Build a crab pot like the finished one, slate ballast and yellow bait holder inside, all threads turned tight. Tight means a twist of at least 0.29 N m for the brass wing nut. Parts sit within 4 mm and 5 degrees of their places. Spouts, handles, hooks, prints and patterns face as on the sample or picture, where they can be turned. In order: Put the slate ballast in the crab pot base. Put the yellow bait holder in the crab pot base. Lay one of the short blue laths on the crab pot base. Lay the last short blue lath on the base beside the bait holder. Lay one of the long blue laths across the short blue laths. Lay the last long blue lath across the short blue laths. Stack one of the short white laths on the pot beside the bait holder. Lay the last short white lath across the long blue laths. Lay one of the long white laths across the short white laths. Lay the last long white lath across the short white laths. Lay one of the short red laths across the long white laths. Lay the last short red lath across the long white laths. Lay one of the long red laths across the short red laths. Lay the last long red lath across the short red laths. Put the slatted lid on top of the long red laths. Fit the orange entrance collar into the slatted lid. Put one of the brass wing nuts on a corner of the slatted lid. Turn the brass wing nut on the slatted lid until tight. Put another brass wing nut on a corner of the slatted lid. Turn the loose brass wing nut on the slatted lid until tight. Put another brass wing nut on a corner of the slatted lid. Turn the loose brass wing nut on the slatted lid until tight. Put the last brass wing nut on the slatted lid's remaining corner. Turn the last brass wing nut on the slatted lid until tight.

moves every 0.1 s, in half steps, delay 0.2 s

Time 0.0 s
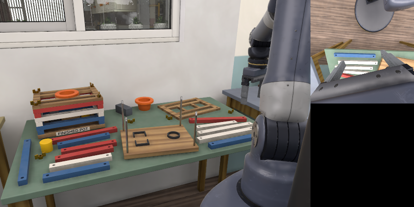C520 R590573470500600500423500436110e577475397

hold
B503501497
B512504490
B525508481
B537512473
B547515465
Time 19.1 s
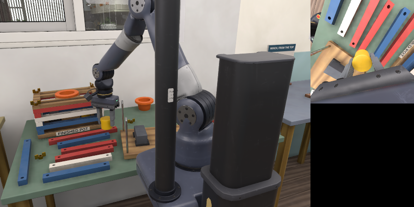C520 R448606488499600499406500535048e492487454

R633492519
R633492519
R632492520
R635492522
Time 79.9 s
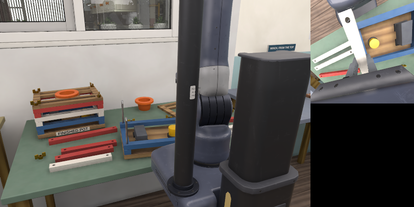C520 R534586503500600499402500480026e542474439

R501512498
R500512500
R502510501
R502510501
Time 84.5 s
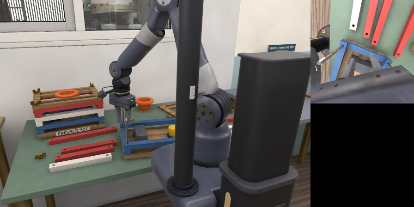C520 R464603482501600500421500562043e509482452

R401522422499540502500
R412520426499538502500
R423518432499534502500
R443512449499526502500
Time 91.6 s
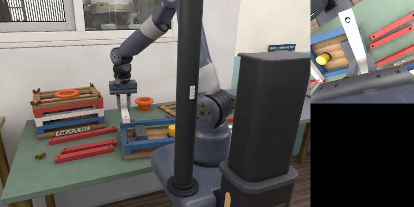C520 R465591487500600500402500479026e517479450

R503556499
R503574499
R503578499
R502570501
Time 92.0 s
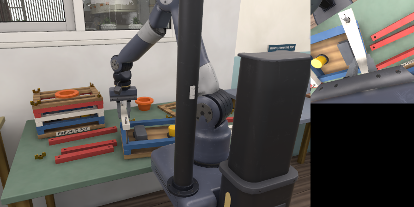C520 R464598488500600499402500479026e514481453

R502550501
R503532499500500500511
R503514499
hold
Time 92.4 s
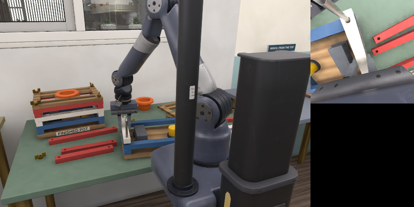C520 R464614488500600499402500479026e505487459

hold
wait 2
R501480498
R503458499
R506428501500498500500
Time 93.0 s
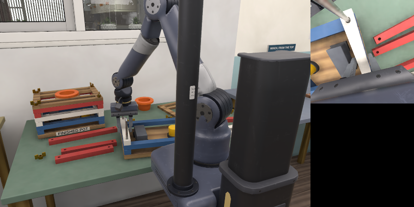C520 R465615488500600499402500479037e504488460

R518410505500494500500
R552414514500480500500
R588436526500466500503
R614470533500456500500
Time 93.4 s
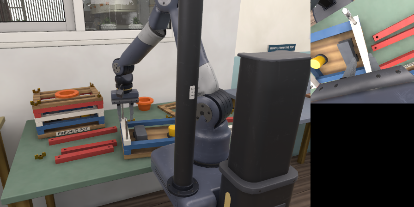C520 R467599488500600500403500475037e513482454

R624498534500450500500
R628512536501448498500
R628516536501448498500
R628516536501450498500
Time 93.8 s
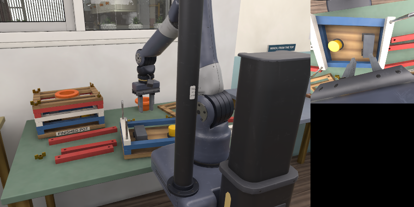C520 R491594496499600499417499445040e528477449

R628514536501450498503
R628514536501448498500
R627514538501448498500
R627514538501450498500
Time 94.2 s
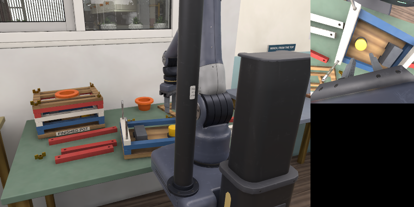C520 R514597503499600499439499420043e536476451

R628514536501450498500
R628516536501448498500
R630516537501448498503
R630516537501448498500
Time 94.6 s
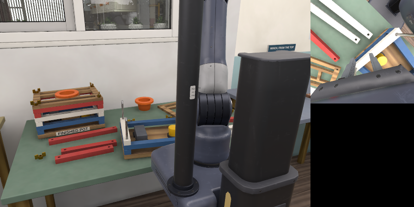C520 R544600512499600499478499403043e543477457

R625514537502450496500
R617514535502454496500
R606512531501458498500
R579510522501468498500
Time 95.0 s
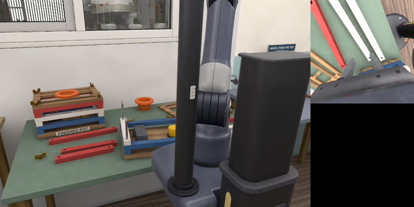C520 R568602520499600500511500401046e553481466

R552508514501480498500
R528504508501490498500
hold
hold
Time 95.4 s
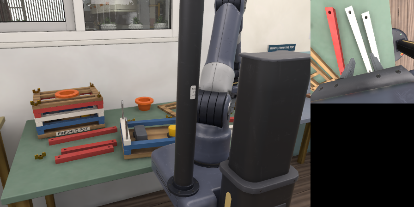C520 R586604526499600500535500406046e562485472

hold
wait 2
R497500501
hold
R498500499
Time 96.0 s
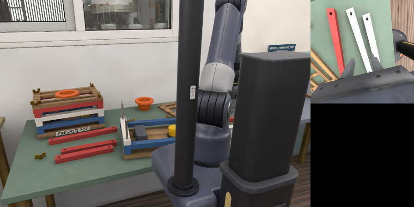C520 R586604526499600500536500407046e562486472

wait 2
R500518500
R500540500
R500566500
R500584500
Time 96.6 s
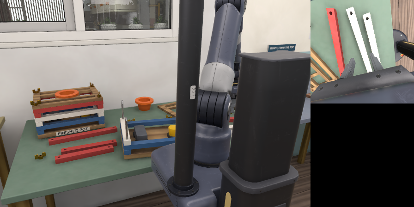C520 R586606526499600500536500407046e562486474

R499588497
R499576497
R499558497498498499500
R500540500
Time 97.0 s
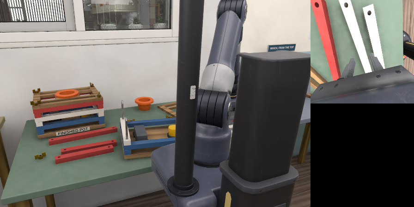C520 R586622526499600500536500407046e567494484

R500520500
hold
hold
R498498499502502501460
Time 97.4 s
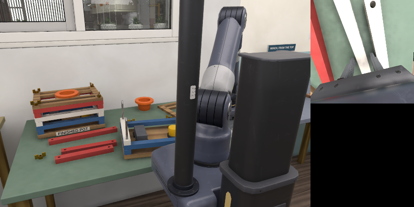C520 R586632526500600499537499407046e570500490

R498498499500502500460
R501500498500500500460
R501500498500500500467
hold
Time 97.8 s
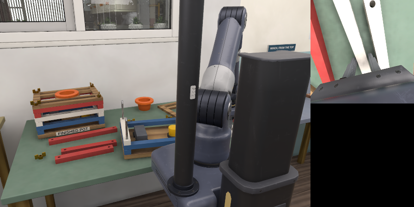C520 R586632526500600499536500407033e570500490

R500500500
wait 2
R500482500
R498458499
R498424499
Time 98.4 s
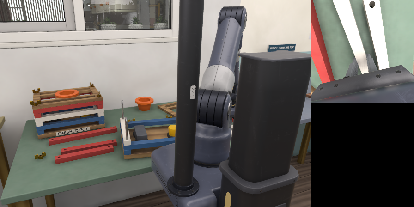C520 R586632526500600499536499407026e570500490

R498396499
R500376500
R494370499
R470376497
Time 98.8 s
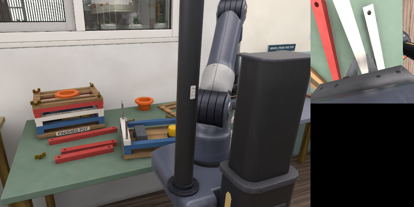C520 R586620526500600499536500407026e565491480

R441390496500502500500
R405422495500504500500
R381458493499506502500
R367474495499506502500
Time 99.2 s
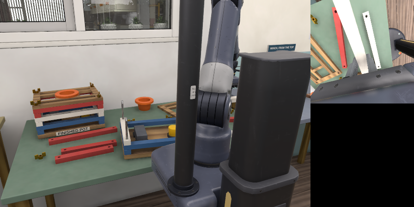C520 R579591526500600500535500406026e555481464

R363480493500506500500
R365482494500506500500
R363482493501506503500
R365482494501508503500
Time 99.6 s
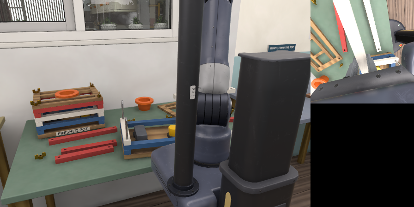C520 R552583524501600499531499405026e545477455

R364482496499508502500
R366482497499506502500
R365486494501506503500
R375500492501506503500
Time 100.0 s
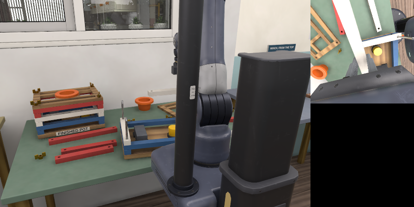C520 R527580522501600500526499404026e538476453

R394516496499504502500
R430530499
R470536500502502501500
R493524501
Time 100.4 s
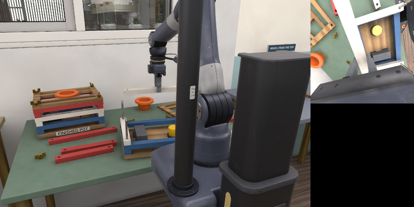C520 R500578520500600500522500402026e531478456

R500508500
hold
hold
hold
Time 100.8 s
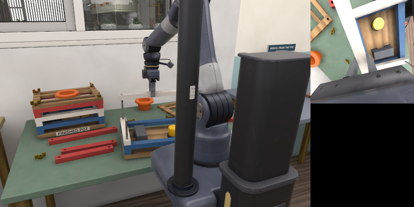C520 R493584520500600500521500402026e528479459

hold
R503500499
R504500500
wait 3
R501500498
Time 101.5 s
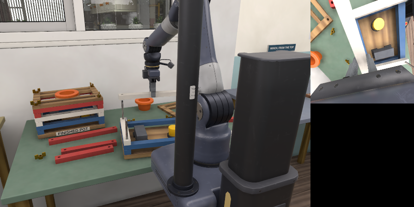C520 R494584520500600500521500402026e528479459

R501504498497500501500
R501508498
R500510500
R500510500
R501510498
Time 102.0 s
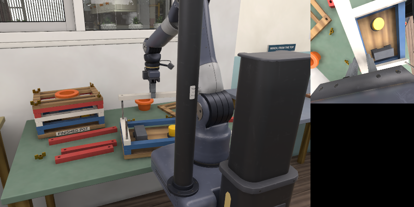C520 R494586520500600499521499402026e528480460

R503510499
R503510499
R503510499
R501510498
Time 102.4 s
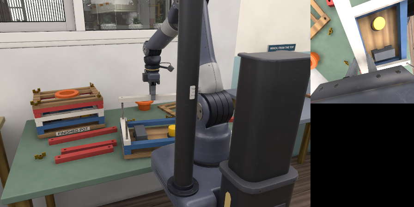C520 R494588520500600499521499402026e527480461

R500508500
R500504500
hold
hold
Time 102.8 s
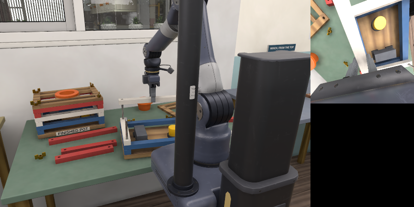C520 R494591520500600499521499402026e526481462

R503512499
R503526499
R503546499
R500560500502500501500
R500562500
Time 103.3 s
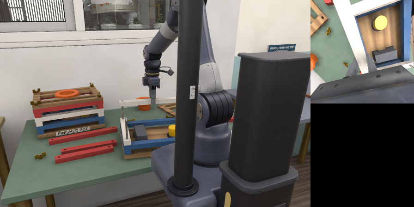C520 R494594520500600499521499402026e525482464

R501552498
R503538499
R503524499500500500511
R501510498
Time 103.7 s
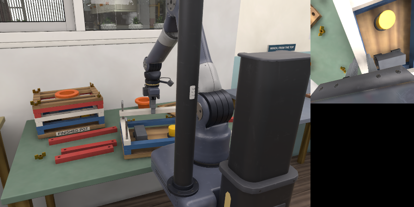C520 R494606520500600499521499402026e521486471

hold
hold
hold
hold
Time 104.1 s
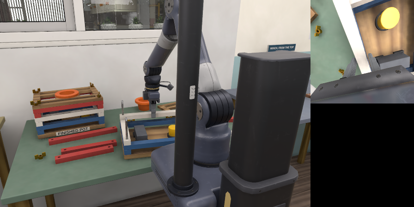C520 R494610520500600499521499402037e520487473

R503482499
R505460498
R521436491
R544422481500498500500
R578444464500496500500
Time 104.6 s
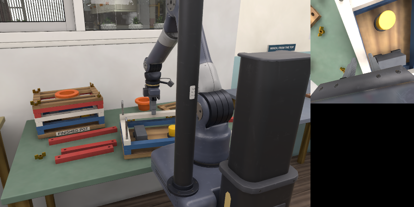C520 R494604520500600499521499402037e522485471

R609476454500496500503
R620502448500494500500
R623512452500494500503
R626516458499494497500
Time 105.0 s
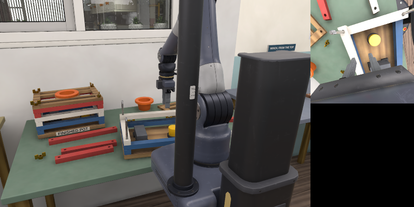C520 R510595513499600500523500403039e533478457

R631518468499494497500
R633518480501494498500
R634520492501492498503
R633520505499492497500
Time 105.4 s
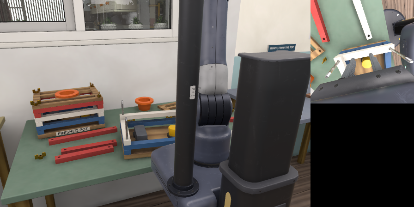C520 R540598504499600500528500404042e541476450

R631520513499492497500
R624520518499494497500
R610518522501494498500
R582514521
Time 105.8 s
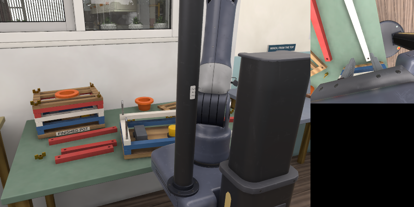C520 R564602506499600500533500406045e550477456

R553510515499496497503
R528504508
hold
R500500500
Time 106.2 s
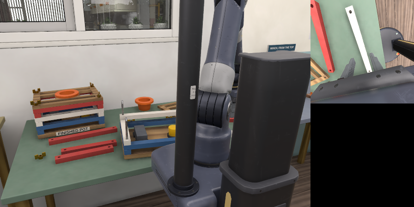C520 R583605510499600500536500407048e559481463

hold
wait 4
R498500499
hold
hold
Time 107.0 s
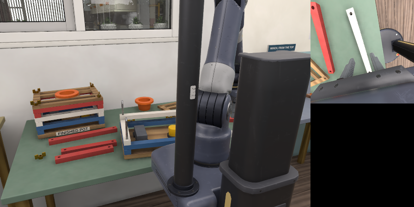C520 R583605510500600500536500407048e559481463

hold
R500518500
R500540500
R500566500
R500584500
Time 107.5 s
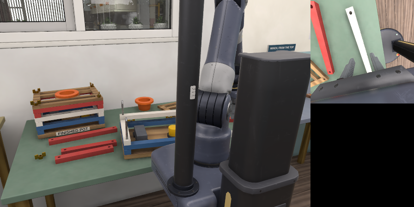C520 R583607510500600499536500407048e560482464

R500588500
R500576500
R498558499
R500540500
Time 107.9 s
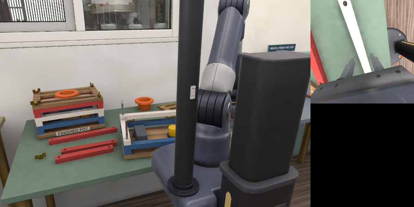C520 R583622511500600499536499407048e566489477

R500520500
R500506500
hold
R499498497502500501460
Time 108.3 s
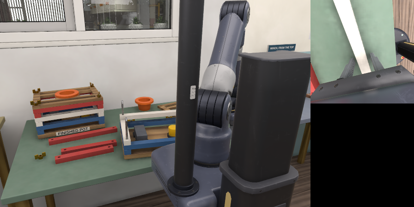C520 R583632511500600499536500407048e570495484

R499498497502500501460
R500498500500502500460
R500500500500500500464
R500500500500500500500
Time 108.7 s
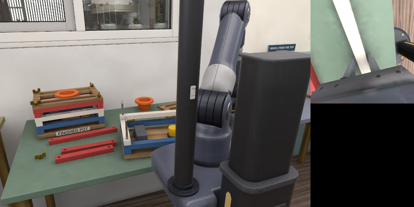C520 R583632511499600500536500407036e570495484

hold
hold
hold
R500484500
R500462500
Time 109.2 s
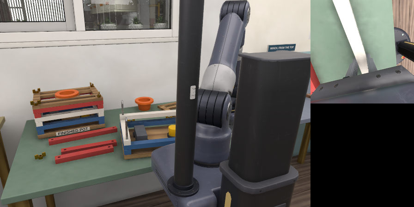C520 R583632511499600500536500407027e570495484

R498432499
R499406497
R497386496
R489378494
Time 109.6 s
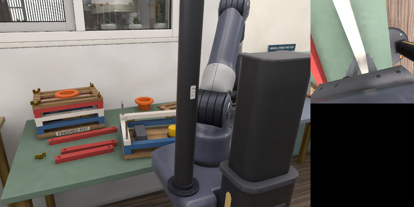C520 R583622511499600500536500407026e567490478

R464388483500502500500
R436404471500504500500
R412432457499506502500
R396458449499506502500
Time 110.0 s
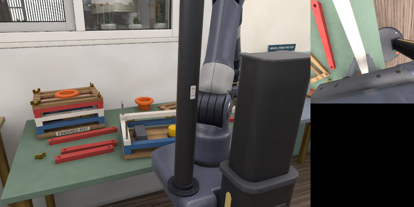C520 R577597508500600500535500406026e556479458

R389470445499506502500
R385474443499506502500
R386474446499506502500
R386474446499506502500
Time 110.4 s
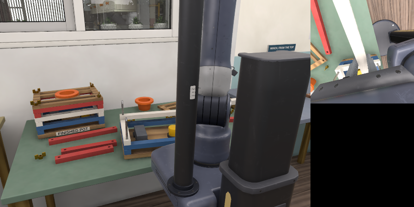C520 R556588497500600500531500405026e544474437

R386474446499506502500
R389474445499506502500
R388474447499506502500
R388478447499506502500
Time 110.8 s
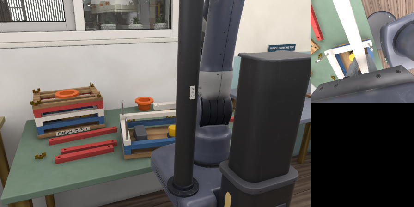C520 R535583486501600500527500404026e545475419

R397494452498506504500
R412512457498506504500
R443528474
R476532490
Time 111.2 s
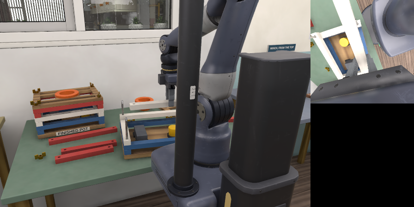C520 R512579474501600500522500403026e554476416

R492522498
R498508499
hold
hold
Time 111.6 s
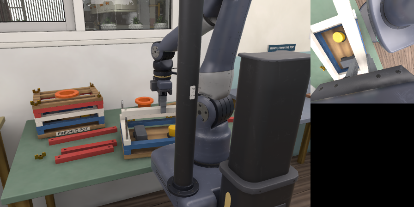C520 R505584470500600500521500402026e551475423

hold
R501504503
R501508503
R502510501
R502510501
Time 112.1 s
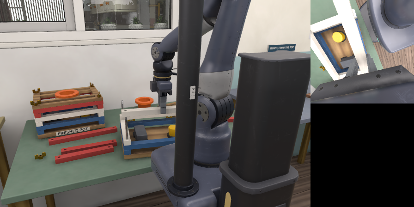C520 R505585471500600500521500402026e551475423

R500512500
R500512500
R502510501
R502510501
